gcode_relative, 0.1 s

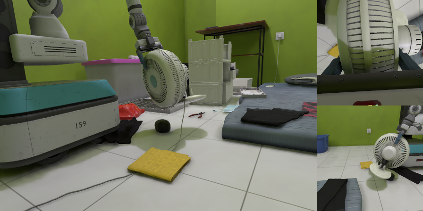R 349 -343 332, -2 -42 -91, 88 -43 18, 101. Camera -417 -866 309, 81 55 -19, 55 -83 -5

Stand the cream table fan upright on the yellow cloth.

G91 G1 X-3.2 Y-5.2 Z0.9 A-1.0 B1.6 C1.9 S93.0
